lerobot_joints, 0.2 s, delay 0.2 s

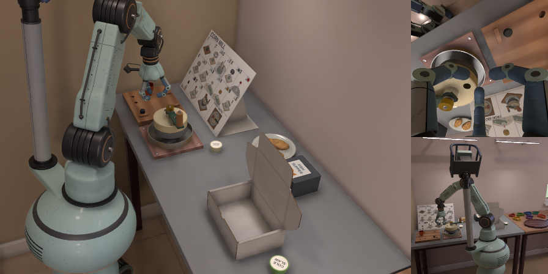R joints -34 21 104 -6 50 21, 391 261 150, 0 -1 -100, 96 28 -1, 33, tips 0 -25 133, 21 12 132, -21 12 133. Torso joints 292. Base. Camera -474 -962 1082, 55 58 -60, 74 -67 3
{"j1.pos": -33.8, "j2.pos": 21.0, "j3.pos": 103.6, "j4.pos": -5.6, "j5.pos": 50.5, "j6.pos": 20.9, "grip.pos": 23, "thumb_x.pos": 0.0, "thumb_y.pos": -24.9, "thumb_z.pos": 132.7, "index_x.pos": 21.3, "index_y.pos": 12.3, "index_z.pos": 132.5, "middle_x.pos": -21.2, "middle_y.pos": 12.0, "middle_z.pos": 133.0, "t1.pos": 291.5, "forward.pos": 0.0, "left.pos": 0.0, "turn_left.pos": 0.0}

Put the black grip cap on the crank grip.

{"j1.pos": -39.5, "j2.pos": 32.1, "j3.pos": 94.3, "j4.pos": -5.8, "j5.pos": 48.5, "j6.pos": 36.0, "grip.pos": 23, "thumb_x.pos": 0.0, "thumb_y.pos": -24.7, "thumb_z.pos": 131.9, "index_x.pos": 21.5, "index_y.pos": 12.5, "index_z.pos": 132.6, "middle_x.pos": -21.1, "middle_y.pos": 11.9, "middle_z.pos": 133.0, "t1.pos": 291.5, "forward.pos": 0.0, "left.pos": 0.0, "turn_left.pos": 0.0}
